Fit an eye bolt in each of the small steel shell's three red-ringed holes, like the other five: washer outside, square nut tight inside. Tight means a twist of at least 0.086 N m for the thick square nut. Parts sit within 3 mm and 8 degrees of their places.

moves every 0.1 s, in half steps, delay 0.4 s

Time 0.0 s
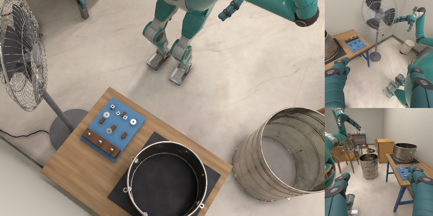C569 R445736458575528440439496421126t500425646i512574647m488574647e408780537 L557713436424563487478494597126t500575645i512426647m488426647e646735440

hold
R500492500e493484511 L500494500e490502481
R502474502e485456529 L502478502e472496455
R502456502498500502500e484432537 L502460504498500502500e463480444
R500448502e489424533 L502450504e463466448
R500452500e493428529 L500452502e466460456
R500462500e499438526 L500460500e469466465
R498482498e506456525 L498478496502500498500e471480471
R496500498502500498500e504478517 L496496496e472496473
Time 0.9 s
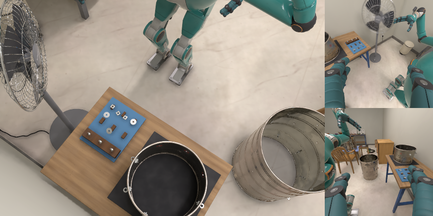C569 R445727459575529440439495421126t500425646i512574647m488574647e405767543 L557705437423562486478495597126t500575645i512426647m488426647e639731430

R498508498e501496508 L496504496502500498500e483502484
hold
hold
hold
hold
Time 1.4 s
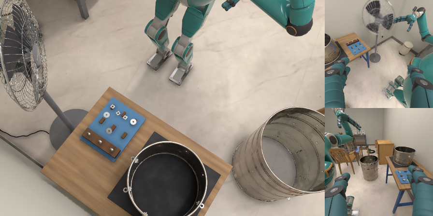C569 R445723459575529441439497421126t500425646i512574647m488574647e405757548 L556700436423563487478493597126t500575645i512426647m488426647e633727423

L498500500
L496500498500502500500
L493502493502504500500
L487502489504504500500e491504491
L483502486504504498500e485502485
L479504484504506498500e483502484
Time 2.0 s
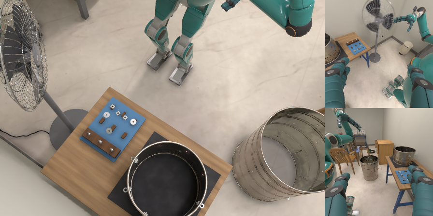C569 R445723458575528440439496421126t500425646i512574647m488574647e405757548 L556700436424563487478493597126t500575645i512426647m488426647e632727422

L474506481504508498500e485504487
L470508479506508499500e481506484
L466508477506510499500e480506482
L462514474506510499500e476506482
L458516474506510497500e474504479
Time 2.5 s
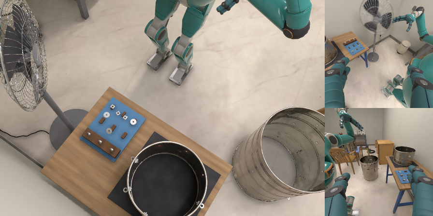C569 R445723458575529440439496421126t500425646i512574647m488574647e405757548 L552701433424565494483490598126t500575645i512426647m488426647e629728419

L454518475506510497500e472504479
L450524475504512496500e470504479
L446526475505512494500e468504477
L444530476505512494500e466502477
L444534478505512492500e466500479
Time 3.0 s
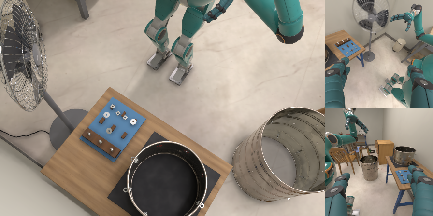C569 R445723458575529440439496421126t500425646i512574647m488574647e405757548 L542704427426567505493484598126t500575645i512426647m488426647e622729414

L444538480503510492500e464502478
L443538482501510492500
L445544485501512490500
L447544487499512490500
L451548489499510490500e469496485
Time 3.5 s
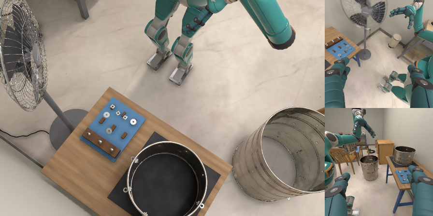C569 R445723458575529440439496421126t500425646i512574647m488574647e405757548 L527712421431571517503479598126t500575645i512426647m488426647e613729408

L455548492499510490500e475492488
L458546494497508490500e475492488
L464546495495508491500e475494490
L468544495495508491500e477494492
L472540495497508492500e479492492
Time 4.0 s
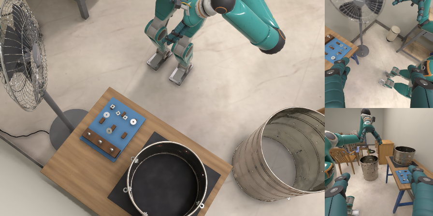C569 R445723458575529440439496421126t500425646i512574647m488574647e405757548 L514723418440576524511478597126t500575645i512426647m488426647e605728404

L478536498497506492500e481490492
L482532498497506492500e485492492
L486526497497504494500e486494495
L490522497496504496500e490496497
L492516499e494496499
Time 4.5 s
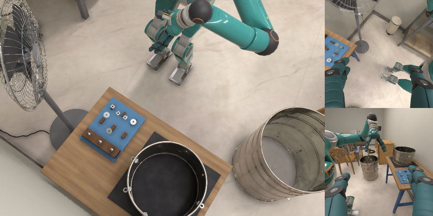C569 R445723458575529440439496421126t500425646i512574647m488574647e405757548 L504736417450582526518480596126t500575645i512426647m488426647e597725400

L496508500498502498500
L498504500
hold
hold
L498500500500498500500t500497500i500503500m500503500
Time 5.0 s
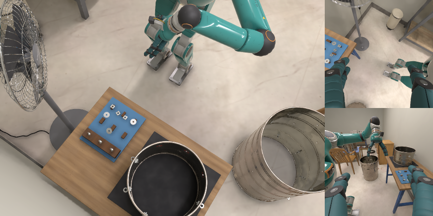C569 R445723458575528440439496421126t500425646i512574647m488574647e405757548 L501742416455585526521482596126t500575645i512426647m488426647e595724400

R500498498502502500500 L496502498t500489500i500511500m500511500
L494504495500498498500t500488500i500512500m500512500
R500500498 L494506495t500490500i500511500m500511500
R502500496502502500500 L492506495498498496500t500492500i500511500m500511500
R502498496504502502500 L492508495498498496500t500494500i500511500m500511500
